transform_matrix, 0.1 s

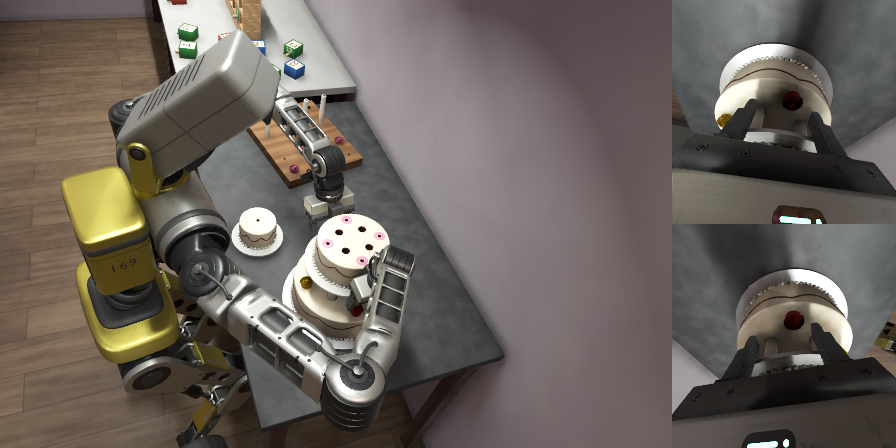R 376 -272 144, 6 24 -97, -99 10 -4, 73. L 396 -79 141, 1 -27 -96, 100 -9 3, 72. Base. Camera -102 -682 1062, 43 51 -74, 85 -51 14
right matrix: -0.092 -0.994 0.059 0.376 -0.966 0.104 0.236 -0.272 -0.241 -0.035 -0.970 0.144; gripper: 0.073
left matrix: 0.094 0.996 0.010 0.396 0.959 -0.088 -0.270 -0.079 -0.268 0.035 -0.963 0.141; gripper: 0.072
base: 0.000 0.000 0.000

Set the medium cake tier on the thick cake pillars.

right matrix: -0.085 -0.995 0.050 0.375 -0.966 0.095 0.241 -0.272 -0.245 -0.027 -0.969 0.145; gripper: 0.085
left matrix: 0.093 0.996 0.005 0.394 0.957 -0.088 -0.277 -0.079 -0.276 0.031 -0.961 0.142; gripper: 0.086
